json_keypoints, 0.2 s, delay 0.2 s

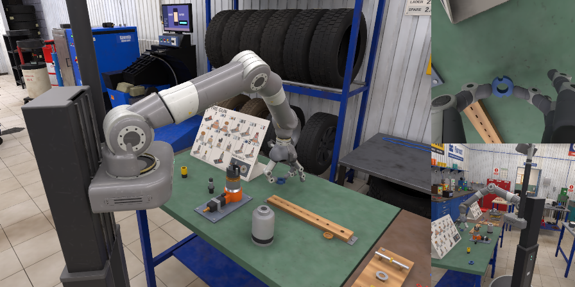R 607 366 50, 0 0 -100, 96 29 0, 36, tips 0 -32 158, 30 94 176, 0 27 160, -30 95 176. Base. Camera 229 -784 752, 8 91 -40, 100 -9 -2
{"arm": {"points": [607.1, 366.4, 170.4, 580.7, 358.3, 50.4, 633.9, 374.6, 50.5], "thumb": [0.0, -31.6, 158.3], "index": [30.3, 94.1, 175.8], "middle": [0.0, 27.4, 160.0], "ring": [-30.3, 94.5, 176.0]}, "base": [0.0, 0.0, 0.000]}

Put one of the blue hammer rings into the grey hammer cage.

{"arm": {"points": [561.7, 354.4, 243.3, 542.0, 347.8, 123.4, 580.4, 361.5, 123.3], "thumb": [0.0, -24.7, 155.3], "index": [30.3, 94.2, 175.7], "middle": [0.0, 17.4, 155.9], "ring": [-30.3, 95.2, 175.7]}, "base": [0.3, 0.0, 0.000]}
